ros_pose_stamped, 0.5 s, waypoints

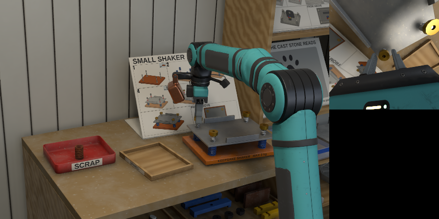R 734 -338 107, 0 0 -100, -71 70 0, 41. Camera -315 905 762, 65 -67 -36, -71 -71 3
pose: {position: {x: 0.7338, y: -0.3375, z: 0.1072}, orientation: {x: 0.385, y: -0.923, z: 0.000, w: 0.001}}
gripper: {position: 0.0415}

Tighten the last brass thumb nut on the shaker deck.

pose: {position: {x: 0.7337, y: -0.3379, z: 0.1071}, orientation: {x: 0.842, y: -0.539, z: 0.000, w: 0.000}}
